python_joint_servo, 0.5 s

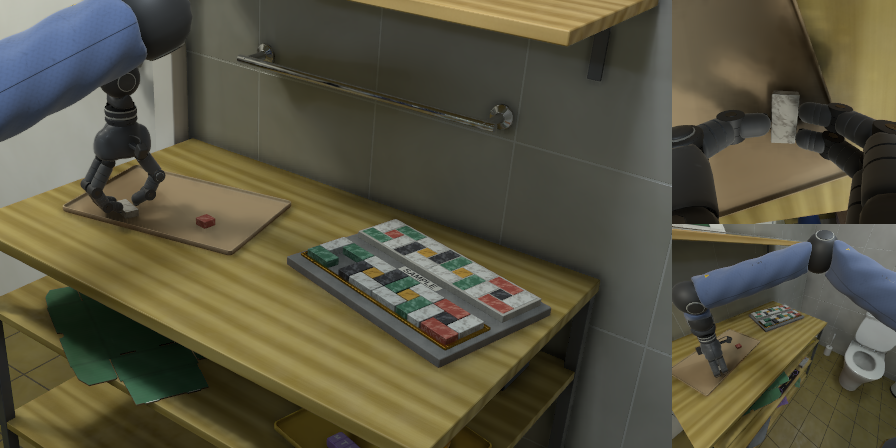R joints 110 10 -115 88 -70 20 -1, 812 60 18, -1 0 -100, -98 21 1, 26, tips 0 -25 159, 15 23 160, -15 23 160. Torso joints 540. Base. Camera -149 -1284 793, 69 57 -44, 66 -75 5
arm.servo_j([1.916, 0.178, -2.002, 1.529, -1.216, 0.356, -0.017])
arm.gripper.move(0.026)
arm.move_thumb(0.000, -0.025, 0.159)
arm.move_index(0.015, 0.023, 0.160)
arm.move_middle(-0.015, 0.023, 0.160)
torso.move(0.540)
base.move(0.000, 0.000, 0.000)

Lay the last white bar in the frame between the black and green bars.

arm.gripper.move(0.005)
arm.move_thumb(0.000, -0.020, 0.158)
arm.move_index(0.015, 0.018, 0.159)
arm.move_middle(-0.015, 0.018, 0.159)
